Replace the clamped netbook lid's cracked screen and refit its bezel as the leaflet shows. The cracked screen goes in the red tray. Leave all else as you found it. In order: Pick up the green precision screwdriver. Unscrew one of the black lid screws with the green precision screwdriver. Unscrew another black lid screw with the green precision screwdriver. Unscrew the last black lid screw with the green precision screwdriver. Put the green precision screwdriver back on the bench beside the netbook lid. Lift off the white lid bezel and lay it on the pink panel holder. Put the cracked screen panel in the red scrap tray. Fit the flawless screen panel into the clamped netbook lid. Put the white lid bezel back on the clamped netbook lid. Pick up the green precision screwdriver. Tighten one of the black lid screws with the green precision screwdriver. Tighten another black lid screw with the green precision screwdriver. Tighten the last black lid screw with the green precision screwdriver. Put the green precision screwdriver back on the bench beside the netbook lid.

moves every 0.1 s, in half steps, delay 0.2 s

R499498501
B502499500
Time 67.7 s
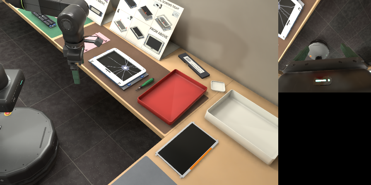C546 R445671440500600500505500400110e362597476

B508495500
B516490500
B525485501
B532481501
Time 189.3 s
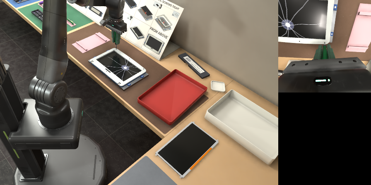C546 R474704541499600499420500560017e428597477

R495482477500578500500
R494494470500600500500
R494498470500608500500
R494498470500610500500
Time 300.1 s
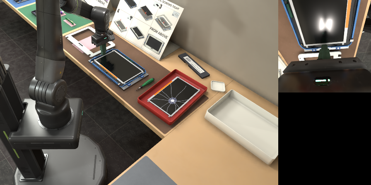C546 R457717530500600501428500430000e422594473

hold
hold
hold
hold
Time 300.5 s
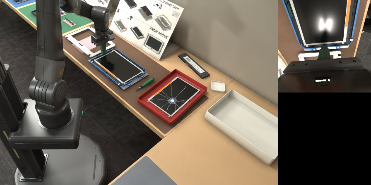C546 R457717531500600500428500430000e422594473

hold
R497490500500500500540
R491482503
R477476511
R457474521
R431480532
R413490541
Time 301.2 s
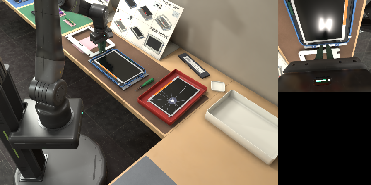C546 R453713533500600500428500430032e419593471

R405498545
R408506543
R428512532
R454516521
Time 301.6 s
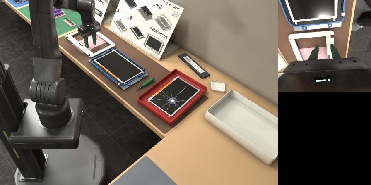C546 R436711541500600500428500430040e414593473

R477518511
R491514503
R499506499
R501502499
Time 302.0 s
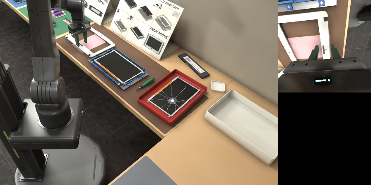C546 R425714546500600500428500430040e410595478

hold
hold
hold
hold
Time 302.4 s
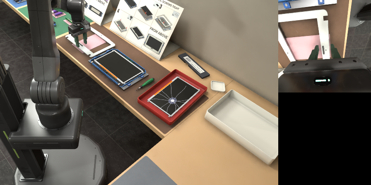C546 R425715547500600500428500430040e410595478

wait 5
R501504499
R501508499
R503514497
R503516497
R501512499
R501506499
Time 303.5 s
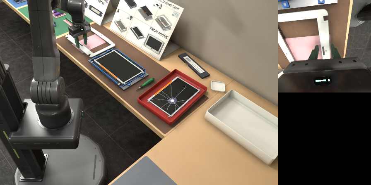C546 R425718546500600500428500430040e410596480

R500502497
hold
R501500499
hold
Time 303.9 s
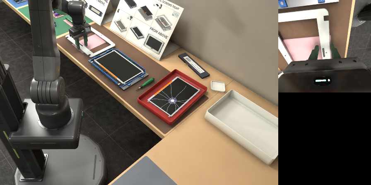C546 R425719546500600500428500430040e410597481

hold
hold
R499500499500500500460
R497500497
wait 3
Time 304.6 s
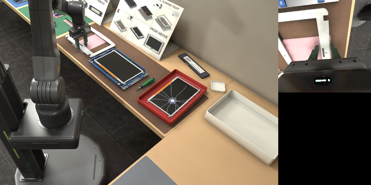C546 R425719546500600500428500430040e410597481

hold
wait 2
R501490499
R503480497
R504470493
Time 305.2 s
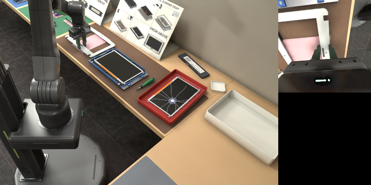C546 R425719546500600500428500430026e410596481

R510462485
R525464468
R540470452
R554482432
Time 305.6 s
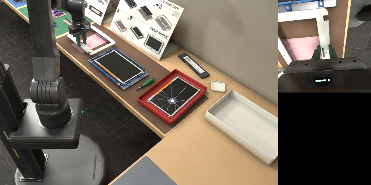C546 R426713545500600500428500430026e410594476

R566492418
R570498411
R572498410
R573498409
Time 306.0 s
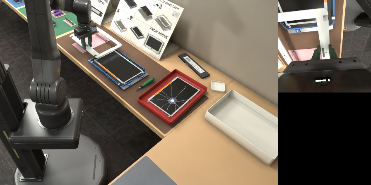C546 R437709531499600501428500430026e414591464

R573500409
R573500409
R570502411
R563508421
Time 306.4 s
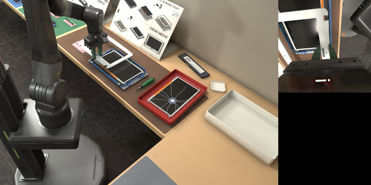C546 R453709511499600501428500430026e416588453

R553512436
R535518456
R522520474500500497500
R510516488
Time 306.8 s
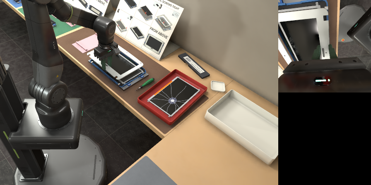C546 R468711493499600501428500430026e419588449

R503510497499500499500
R500506500
hold
hold
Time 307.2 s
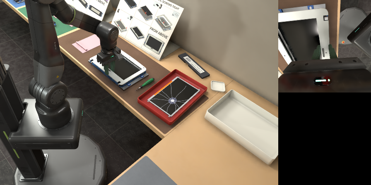C546 R470715490500600500428500430026e421588451

hold
R501500499
R501504499501500501500
R499508499500500503500
R499508499
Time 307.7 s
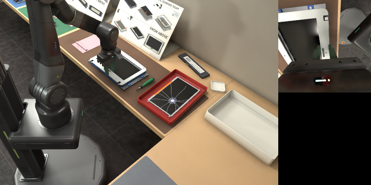C546 R470715490500600500428500430026e421588451

R500506500499500501500
R501506499497500503500
R501506499
R501506499497500503500
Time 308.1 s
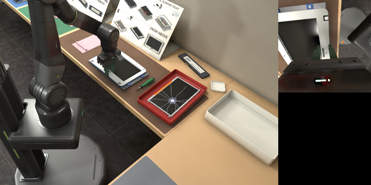C546 R470716490499600500428499430026e422589452

R501506499
hold
hold
R501504499500500500514
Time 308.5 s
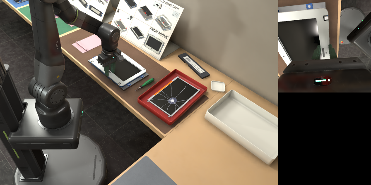C546 R469717490498600498429497430026e423589453

R501504499501500499500
hold
hold
hold
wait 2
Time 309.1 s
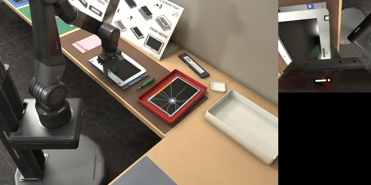C546 R470717491498600499429498430040e423589453

R500496497499500501491
R500488497
R509478497500492500500
R520472495500482500500
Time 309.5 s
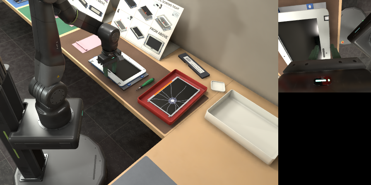C546 R470717490498600499429498430040e423589453

R540472493500464500500
R561478492501446499500
R581488490501430499500
R595496487501418499500
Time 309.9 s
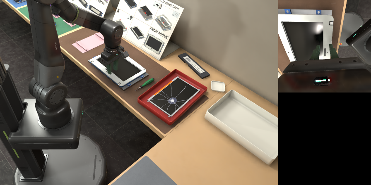C546 R476710489498600499445498417032e423589451

R602500486501410499500
R602502486501408499500
R599504486501412499500
R592506487500416497500
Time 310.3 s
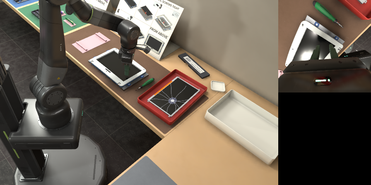C546 R498710487499600500506500400032e436592456

R577510488500428497500
R557514490501446499500
R536516494500468500500
R517514498499484499500
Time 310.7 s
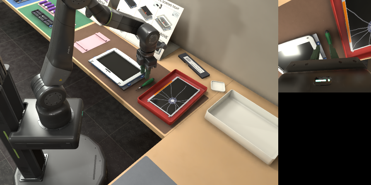C546 R517712484499600500560501420032e449597460

R504508499
R499502499501498499500
hold
hold
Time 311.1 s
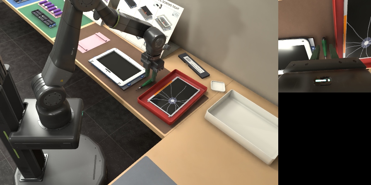C546 R520714484500600500569500428032e452598461

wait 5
R496498498
hold
hold
hold
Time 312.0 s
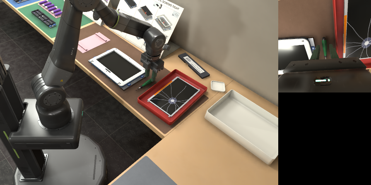C546 R520714483500600501569501428032e451598461

R500502500
R500508500
R499518499500502500500
R497524500
R497522500
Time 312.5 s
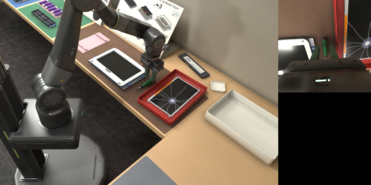C546 R520715484500600501569501428032e452598461

R499520499
R499514499
R499508499
hold
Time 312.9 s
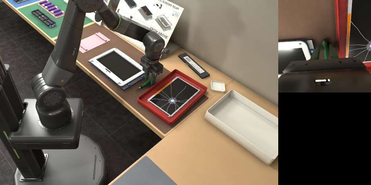C546 R520721484500600500568501427032e455600463

R499500499
hold
hold
R499498499500500500497
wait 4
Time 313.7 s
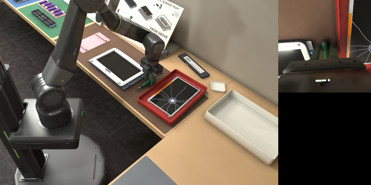C546 R520722484500600500568501427032e455600463

R499498499500500500497
hold
R499500499500500500497
hold
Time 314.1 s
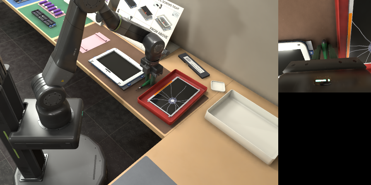C546 R520722484500600500568501427026e455600463

R499498499500500500497
hold
R497498500500500500497
hold
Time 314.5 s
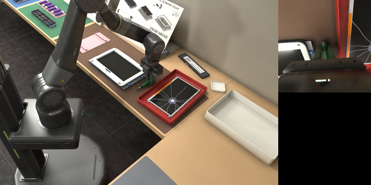C546 R520722484499600500568501427020e455600463

hold
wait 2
R502482496
R504464493500502497500
R507450490503514494500
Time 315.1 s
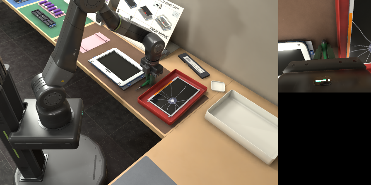C546 R520722484499600500568501427017e455600463

R510444490507528490500
R513454488512546483500
R515470486515562475500
R516480485512572469500
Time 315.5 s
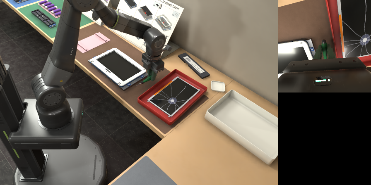C546 R523711482506600504556500417017e448596457

R515482483507574466500
R513484482502570468500
R513484482501566469500
R512484481497566470500
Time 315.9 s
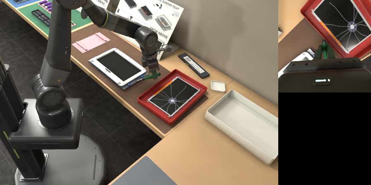C546 R526707479528596503512499401017e441593455

R509484478492566471500
R508486479488564473500
R505488482487562474500
R499496487488552478500
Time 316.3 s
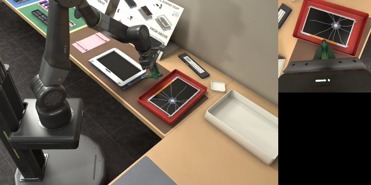C546 R529703474546586477456499410017e440594458

R492508497490532487500
R489516503495516494500
R490516504
R493510504
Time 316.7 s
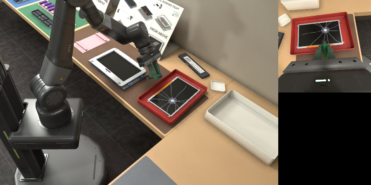C546 R528703472546577456431500428017e444596464

R496504501
hold
hold
R496500501
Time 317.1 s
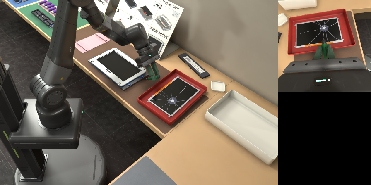C546 R527706473545577454429500430017e445597466

R491500505
R487496510
R487494512
R488492511
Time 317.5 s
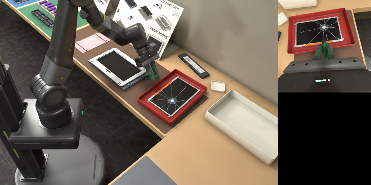C546 R526706475545577454429500430017e444597467

R488488508503502503500
R487484510508500509500
R485484514517500515500
R483484516522500520500
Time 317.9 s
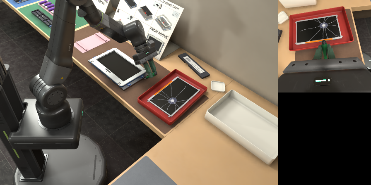C546 R523703477543579456429500430018e442596466

R480484516523500525500
R478486518526500525500
R478488521528500526500
R478490521528500526500
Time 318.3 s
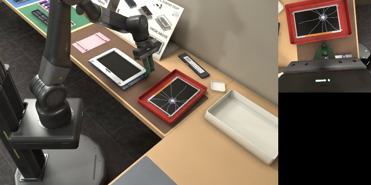C546 R520701481530590469429500430018e439594462

R477492522525500526500
R477494519525500526500
R480496519525500523500
R485502514518502516500
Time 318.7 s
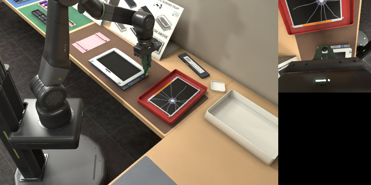C546 R515699486511599488429500430018e438593458

R491506508510502510500
R494508503
R497508500
R499506499
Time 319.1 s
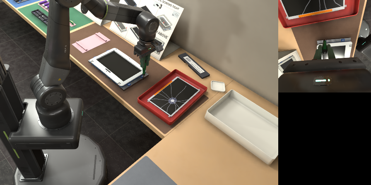C546 R512700489500600500428500430018e440593457

hold
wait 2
R500504497
R500508497
R499516496
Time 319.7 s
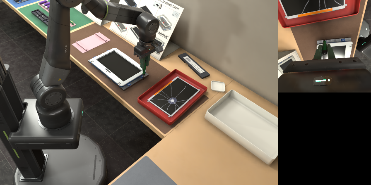C546 R512700489500600500428500430018e440593457

R499522496
R500524497
R500526497
R499524499
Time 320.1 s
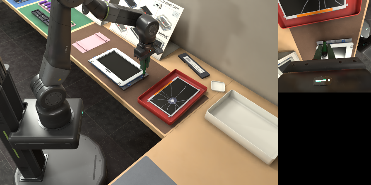C546 R512703488500600500428500430018e441594458

R499518499
R499514499
R499508499
R499504499
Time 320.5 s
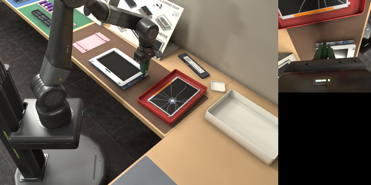C546 R512708488500600500428500430018e443595460

hold
hold
R499504499
R499506499
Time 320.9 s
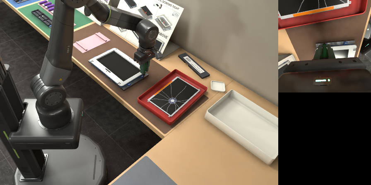C546 R512708488500600500428500430018e444595460

R499512499
R499516499
R499518499
R499516499
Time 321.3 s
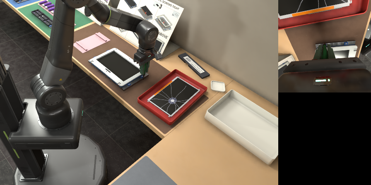C546 R512711488500600500428500430018e445595460

R499512499
hold
R500512500
hold
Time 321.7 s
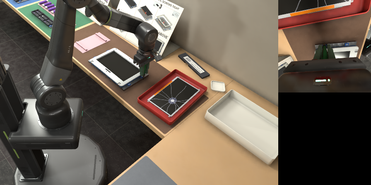C546 R512712488500600500428500430018e445596461

hold
hold
hold
R499512499501500501482
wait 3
R500512500
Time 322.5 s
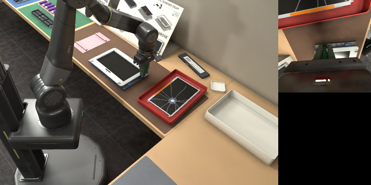C546 R512712488500600500428500430017e445596461

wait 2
R500502500
R500492500
R500470500
R499450499500496500500
